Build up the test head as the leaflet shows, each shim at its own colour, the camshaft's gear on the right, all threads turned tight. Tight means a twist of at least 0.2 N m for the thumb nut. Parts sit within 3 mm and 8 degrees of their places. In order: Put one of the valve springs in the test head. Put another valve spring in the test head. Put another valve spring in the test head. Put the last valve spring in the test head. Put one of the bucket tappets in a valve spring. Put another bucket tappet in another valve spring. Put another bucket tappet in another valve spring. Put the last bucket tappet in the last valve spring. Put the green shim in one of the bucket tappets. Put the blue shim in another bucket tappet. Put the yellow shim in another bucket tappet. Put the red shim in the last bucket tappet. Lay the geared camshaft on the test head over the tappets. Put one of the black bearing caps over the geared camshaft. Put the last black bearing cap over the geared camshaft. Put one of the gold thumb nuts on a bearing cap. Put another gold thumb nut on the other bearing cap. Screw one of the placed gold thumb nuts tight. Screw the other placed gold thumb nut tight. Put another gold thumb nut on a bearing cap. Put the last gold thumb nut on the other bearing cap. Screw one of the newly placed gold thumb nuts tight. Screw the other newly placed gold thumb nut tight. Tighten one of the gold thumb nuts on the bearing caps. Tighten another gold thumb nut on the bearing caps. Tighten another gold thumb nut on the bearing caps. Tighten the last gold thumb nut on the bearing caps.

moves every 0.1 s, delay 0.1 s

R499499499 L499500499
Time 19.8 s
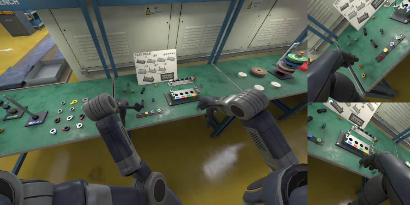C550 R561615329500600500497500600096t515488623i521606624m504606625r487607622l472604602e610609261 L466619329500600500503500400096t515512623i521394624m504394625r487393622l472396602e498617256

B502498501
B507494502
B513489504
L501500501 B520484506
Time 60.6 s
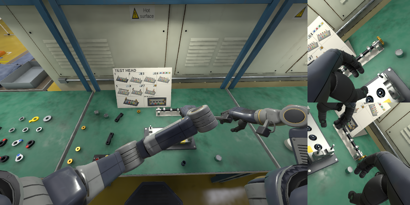C550 R591625320499600500447500585037t516521624i523573625m506573625r490540566l479539560e612608230 L546630327502600501494502400027t515474624i524432625m506432625r490460566l478461559e477618282

L494507497e494498506
L497503498499500501500
hold
hold
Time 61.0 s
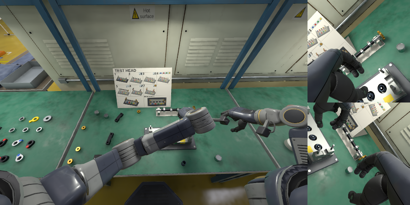C550 R591625320499600500447500585037t516521624i523573625m506573625r490540566l479539560e612608230 L544632327500600500495500400027t515474624i524432625m506432625r490460566l478461559e475618284

L499499499
Re507490496
Re515476491
Re518467489
Re517465490
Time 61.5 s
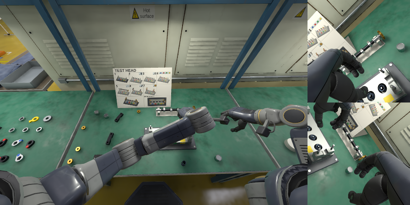C550 R591625320499600500447500585037t516521624i523573625m506573625r490540566l479539560e615603228 L544632327500600500495500400027t515474624i524432625m506432625r490460566l478461559e475618284

Re515464492
Re514462493
Re512461495
Re510461498
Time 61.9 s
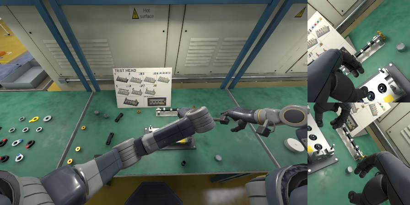C550 R591625320499600500447500585037t516521624i523573625m506573625r490540566l479539560e622587225 L544632327500600500495500400027t515474624i524432625m506432625r490460566l478461559e475618284

Re508462500
Re505473500
hold
R498499499500500500500
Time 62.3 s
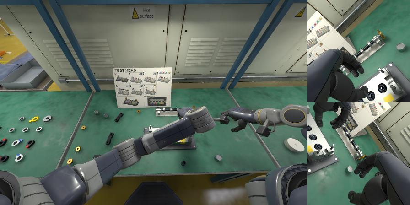C550 R591625320499600500447500585037t516521624i523573625m506573625r490540566l479539560e626571224 L544632327500600500495500400027t515474624i524432625m506432625r490460566l478461559e475617284

hold
R499499499
R499500499 L498500499t500503500i500498500m500497500
R492505494500496500500 L489502502t500509500i500491500m500491500
R483512488500492500500 L476505506t500509500
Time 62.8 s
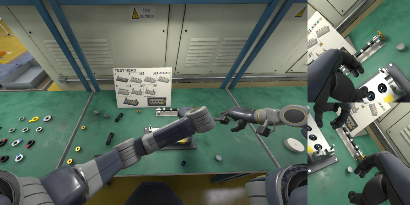C550 R591625319499600500446500584037t516521624i523573625m506573625r490540566l479539560e626572224 L544632327500600500495500400031t515476624i524430625m506430625r490460566l478461559e474618284

R473520483500487500500 L463509510500501500500
R466526478500483499500 L454511513m500498500
R463528476501481499500e496515498 L449512515500501500500
R462529475500481500500e497514501 L449512515
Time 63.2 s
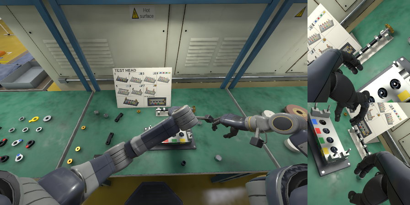C550 R581633313500600499432500574037t516521624i523573625m506573625r490540566l479539560e624577223 L530636331500600500494500400045t515483624i524423625m506423625r490460566l478461559e464624281

R462529475500481500500e497515505 L449512515500501500500
R463529476500480500500e503503513 L449512515
R463529476500480500500e505500518 L449512515501501500500
R463529475500481500500e502508519 L449513515
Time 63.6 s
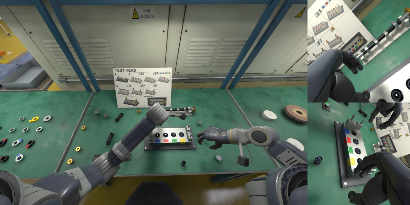C550 R564648301500600500412500547037t516521624i523573625m506573625r490540566l479539560e625581227 L505642339500600500492500400046t515484624i524423625m506423625r490460566l478461559e449632269

R463528476500482500500 L449513515500501500500
R465527477500482500500 L449512515
R471522481500485500500 L449512515500501501500
R479516486500489500500 L449512515
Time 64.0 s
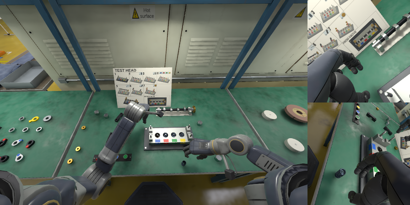C550 R548660291500600500402500522037t516521624i523573625m506573625r490540566l479539560e624588235 L483647346500600500491500400046t515484624i524423625m506423625r490460566l478461559e444634261

R488509492500494500500 L449512515500501500500
L449512515
L449512515501501500500
R500499499 L449512515
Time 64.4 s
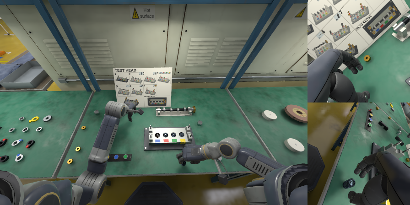C550 R544664289500600500401500514037t516521624i523573625m506573625r490540566l479539560e624590237 L461653353500600500489500401046t515484624i524423625m506423625r490460566l478461559e441635259

L449512515501501500500
L449512515500501500500
L449512515500501500500
L449512516e483492513
